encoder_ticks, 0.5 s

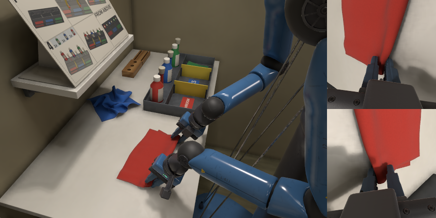R joints -49 -28 110 -29 -68 -22, 309 -104 23, 52 -9 -85, 84 -15 53, 22. L joints -26 -28 110 -10 -51 -70, 349 120 22, 52 -10 -85, -84 15 -53, 16. Torso joints 767. Base. Camera 215 583 704, 17 -77 -62, -97 -24 3
1485,1734,3297,1714,1277,1795,22,1754,1727,3299,1931,1466,1249,16,767,0,0,2048

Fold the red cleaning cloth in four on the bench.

1474,1725,3338,1736,1234,1782,38,1755,1716,3344,1947,1411,1235,38,767,0,0,2048
